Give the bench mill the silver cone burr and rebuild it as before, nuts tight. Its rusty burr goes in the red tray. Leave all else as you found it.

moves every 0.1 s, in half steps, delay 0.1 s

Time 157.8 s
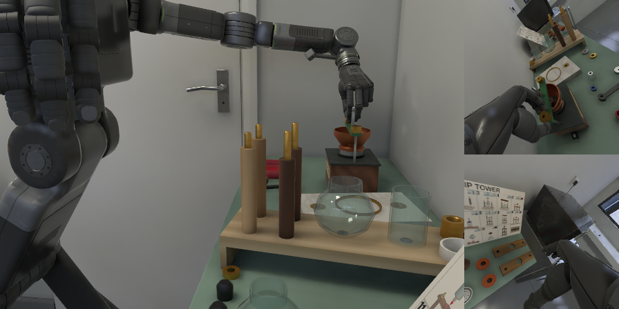C515 R472509319500600501537501407096t515488623i521606624m504606625r487607622l472604602e391484320 L579549516504600497487504599020t515471624i523436625m506435625r490460566l479460559e502491548

L496498502499416498500t503473490i498513496m499512495e437474596
L497498499499410498500i498514495r500500497
L496496497499416498500i498515495m500511496r500500497l500500498
L498496496499426498500t502480493i498514496m500510497l500500498e476460534
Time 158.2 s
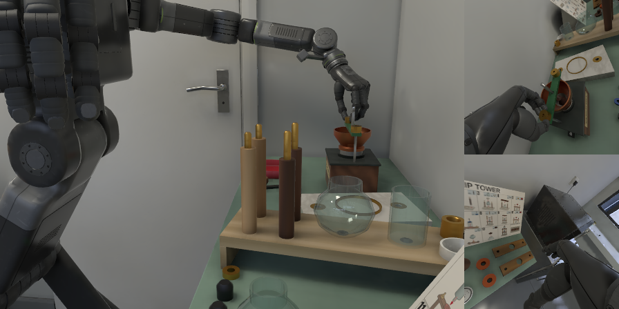C515 R472509320500600500537501407096t515488623i521606624m504606625r487607622l472604602e391483320 L578549517505600500437503578015t515467623i524436625m506437624r490460562l479460556e492486563

L500496496499434498500t503477491i498515495m500511496r500500497l500500498
L500496496497436499500r500500497l500499498e500454504
L498498496498436501500t504477491i497513495m500510495l500499498
L498498496498436501500t504479492i497512496m500509496r500499497l500499498
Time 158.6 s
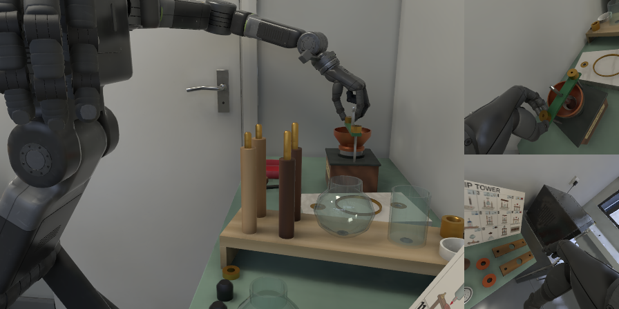C515 R472508320500600500537500407096t515488623i521606624m504606625r487607622l472604602e391483320 L578549516506600501411504545015t514467623i525437625m506438625r490460559l479460553e491478565

L500498496500438500500
L501498497500432500500e519494480
L501498497500416500500r499499499l500499499
L501498497500400500500
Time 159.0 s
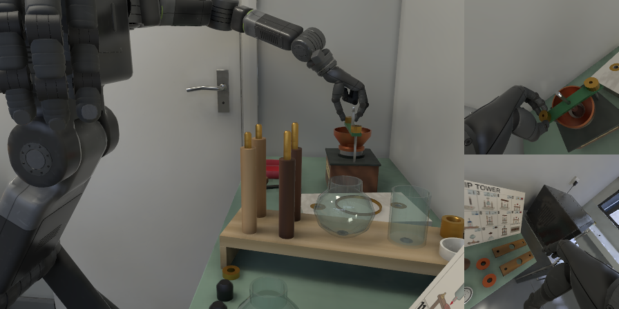C515 R472509320500600500537501407096t515488623i521606624m504606625r487607622l472604602e391484320 L578549516504600503400504502015t514467623i524437625m506437624r490459557l478459552e493476562

L503498496500386500500e553508430
L504498498500378500500t505480493r500499499
L504498498501374502500
L504498498501374502500e560520383
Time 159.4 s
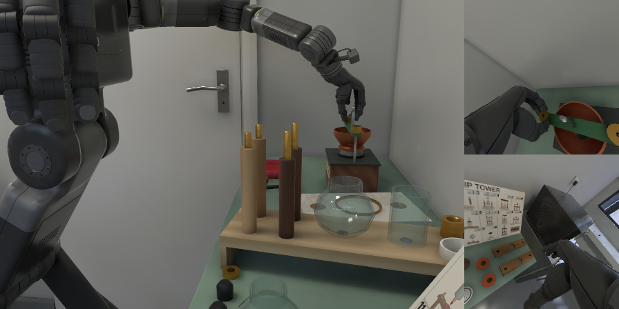C515 R472509320500600500537501407096t515488623i521606624m504606625r487607622l472604602e391484320 L578549516502600505426505433016t515468624i524437625m506438624r490458556l478458551e503478548

L504498500501378502500m500508496r500499499
L503498501501384502500i498511496
L503498501501396502500
L501498502501410502500
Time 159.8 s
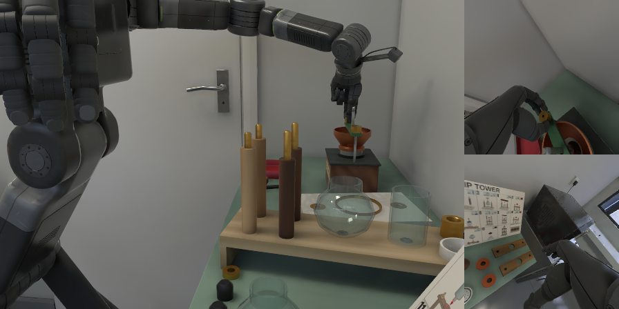C515 R472509319500600501537501407096t515488623i521606624m504606625r487607622l472604602e391484320 L579549516497600505492505400016t514468624i524438625m506438624r490457556l478458551e511484527

L501500502500434500500t503489497i499505498m500504498
L498500501500460500500t501500500i500501500m500501500
Lt501501500i500499500m500499500
L498500501499494503500t501502500i500499500m500499500
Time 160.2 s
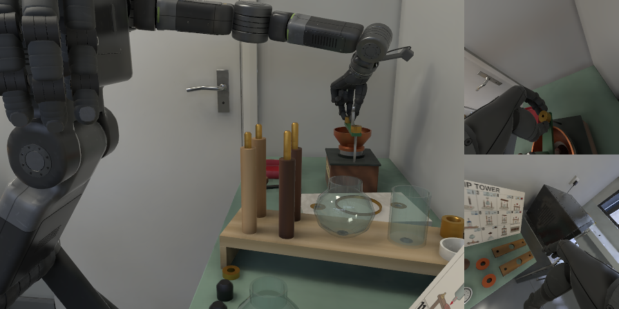C515 R472509319500600501537501407096t515488623i521606624m504606625r487607622l472604602e391484320 L579549516497600505521505402018t513470624i524436625m506436625r490457556l478458551e513487514

Lt501502500i500498500m500498500
Lt501503500i500497500m500498500
L496500500t501506500i500495500m500495500r500502504l501502502
Lt501505500m500494500r500501503l500501503
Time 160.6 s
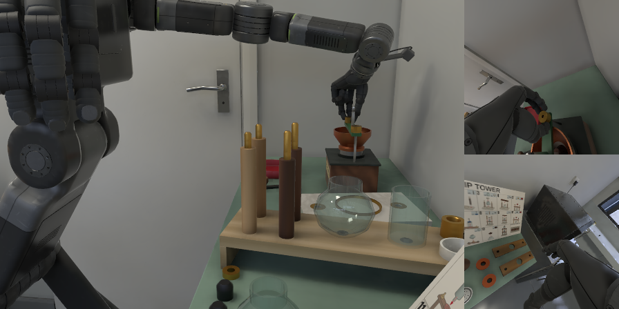C515 R472509320500600501537501407096t515488623i521606624m504606625r487607622l472604602e391484320 L579549515496600504523505403025t514473624i524433625m506433625r490458556l478458551e513487512

Lm500496500r500502507l501502506
L499498503500504500500m500499500r500500504
L499498503500524500500r500501503l500500503e496482544
L499498503499550498500r500500502l500500502
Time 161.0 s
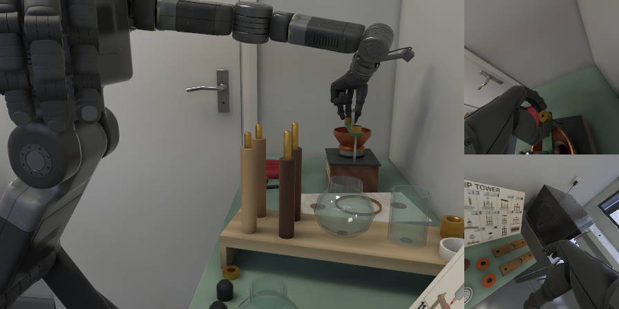C515 R472509319500600501537501407096t515488623i521606624m504606625r487607622l472604602e391484320 L579549515496600505518505402031t514476624i524431625m506430625r490459562l479460557e513487515

L495498504498576501500r500500502l500500502
L495498503498594501500r500500502
L496498502498606501500r500500502
L496498500499616498500e457472615
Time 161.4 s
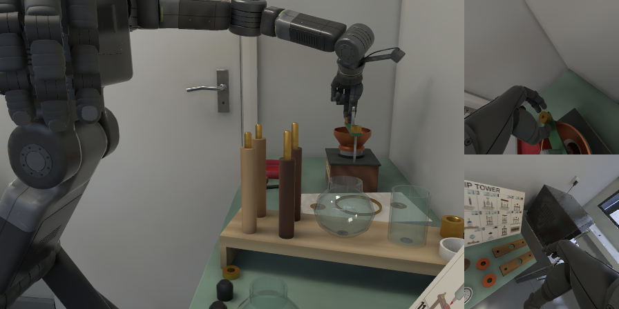C515 R472509320500600501537501407096t515488623i521606624m504606625r487607622l472604602e391484320 L579549516499600506462505408031t514476624i524431625m506430625r490459565l478460559e509481536

L496498500499620498500
L494498501497622499500r500500501e441478608
L495500503498622501500
L497498504498622501500
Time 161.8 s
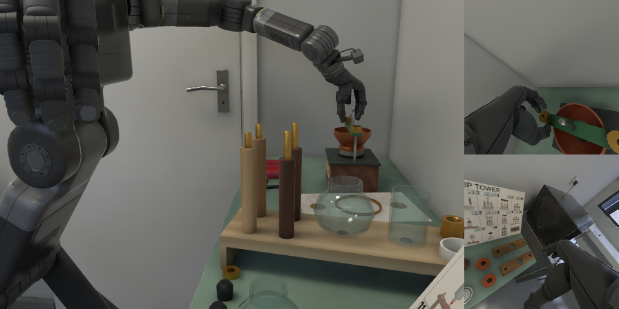C515 R472509320500600501537501407096t515488623i521606624m504606625r487607622l472604602e391483320 L578549516503600505407504462031t514476624i524431625m506430625r490459566l478460559e498477556

Re502500499 L499500503499610498500e454488557
L501498502497590499500
L501498502497572499500
L503496501497562499500
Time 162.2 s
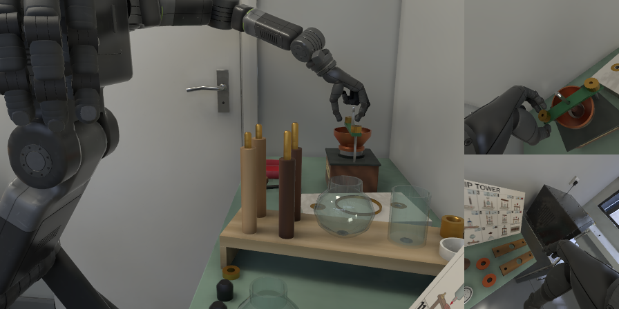C515 R472509320500600500537501407096t515488623i521606624m504606625r487607622l472604602e391483320 L578549516505600502403504524031t514476624i524431625m506430625r490459566l478460559e492475564

L502498504499558498500
L502500504499558498500
L502498504502560499500
L501500502500560500500e502554495
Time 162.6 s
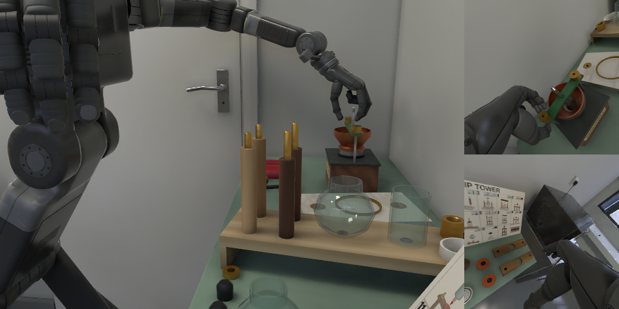C515 R472509320500600501537501407096t515488623i521606624m504606625r487607622l472604602e391483320 L578549516506600500419505558031t514476624i524431625m506430625r490459566l478460559e491479565

L500498500500564500500e507564486
L501500502500576500500e519572466
L502500504500590500500
L501500502499592498500
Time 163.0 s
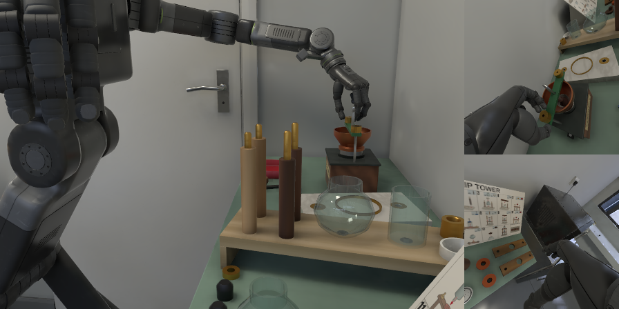C515 R472509320500600500537501407096t515488623i521606624m504606625r487607622l472604602e391483320 L578549517504600497454504589031t514476624i524431625m506430625r490459566l478460559e494491560

L500498500499586498500
L499498498499564498500t501495500i500504500m500504500
L499498498500538500500t501491500
L499498503t501496500m500504500
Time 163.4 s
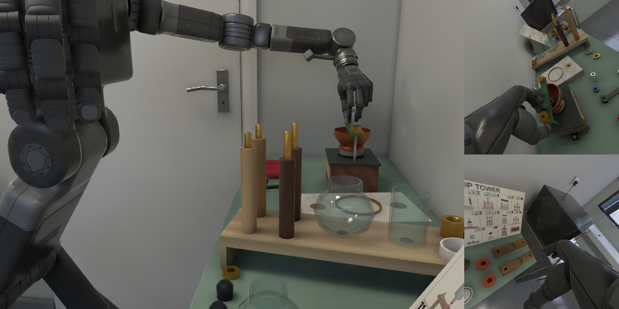C515 R472509320500600501537501407096t515488623i521606624m504606625r487607622l472604602e391483320 L578549516503600494496506600025t515473624i524433625m506433625r490459566l478460559e504492544

Lt500500501i500504500m500504500
Lt500503500i500504500m500504500
Li500504500m500504500
L499500503502486499500t500496499i499500500m500501500
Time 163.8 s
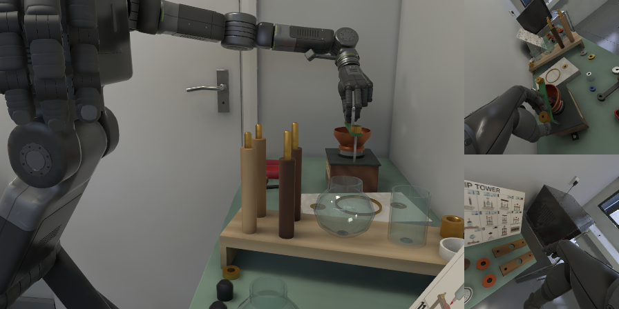C515 R472509320500600501537501407096t515488623i521606624m504606625r487607622l472604602e391483320 L578549516503600495498506600022t515474624i524437625m506436625r490459566l478460559e505492542

L499500503502462499500t501486497i499504499m500504498r500500498l500500499
L498498505500434500500t502476493i498508497m500508496r500500497l501500497
L497496504500414500500t503474490i498512495m500511494e434484600
L498496501499404498500t503476491r500500497e444452587
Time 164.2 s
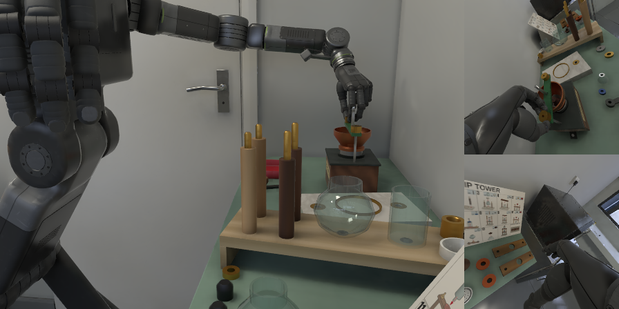C515 R472509320500600501537501407096t515488623i521606624m504606625r487607622l472604602e391483320 L578549516504600498463504593016t515467623i524437625m506437625r490460563l479460557e496492557

L497496499497412499500t502476491i498515495m499513495r500500497l500500498e460438561
L497496499497426499500l500500498
L499496498498434501500t503476491r500500497l500500498
L499496498500438500500l500499498e498458505
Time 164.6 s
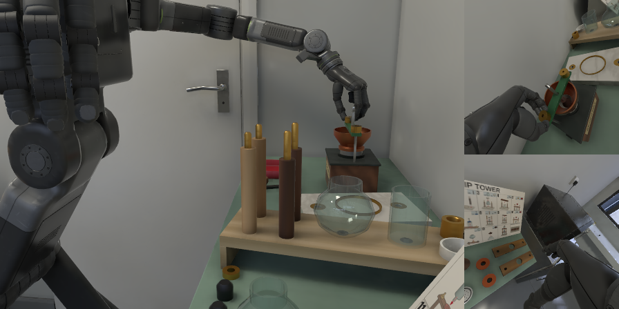C515 R472509320500600501537501407096t515488623i521606624m504606625r487607622l472604602e391483320 L578549516505600500422504563015t514467624i524438625m505437625r490460560l479460554e490482566

L499498498500438500500t504478492i497512496m500512495r500499497l500499498
L499498498500438500500t504480492m500511495l500499498e509468491
L499498498498436501500t503483494i498510496m500509496r500499498l500499498
L499498498500434500500t503486495i498509497m500508497r499499498
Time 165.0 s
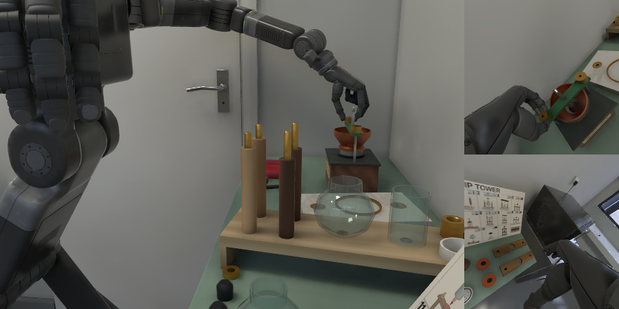C515 R472509320500600500537501407096t515488623i521606624m504606625r487607622l472604602e391483320 L578549516505600502404504527015t514468624i524438625m505437625r490459558l478459552e491476565

L500498500500418500500t503484495i498510497l500499499e523500474
L499498498500400500500t503482494i498511497m500510496r499499499
L500498500500384500500t503480493i498512496r500499499e551502434
L502498499500378500500
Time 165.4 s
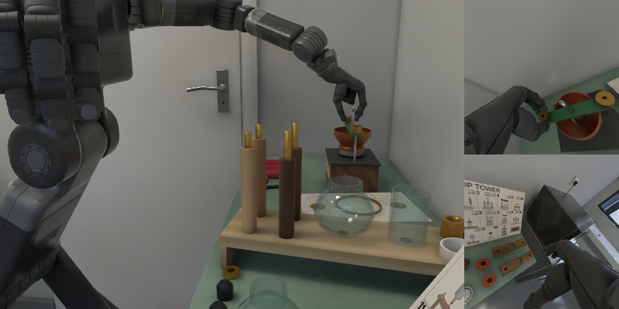C515 R472509320500600500537501407096t515488623i521606624m504606625r487607622l472604602e391483320 L578549516504600504405505468015t515468624i524437625m505438625r490458556l478458551e497477557

L502498499501376502500t502481493
L502498499501374502500e559518386
Re500506500 L501498502501378502500
L501498502501384502500
